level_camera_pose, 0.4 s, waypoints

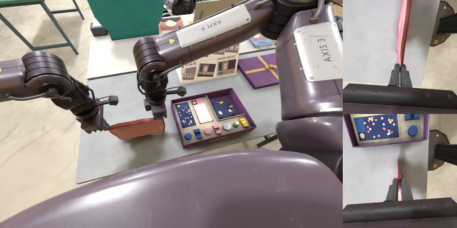R -49 476 264, 0 100 0, 23 0 -97, 8. L -264 478 214, 0 100 0, 24 0 -97, 3. Base. Head -14 60. Camera 692, 0 87 50, 100 0 0
R488619316500600500523500403008 L434620304500600500524500403003 B500500500 E500500

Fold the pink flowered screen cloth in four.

R488619313500600499523499403000 L435620300500600500524500403000
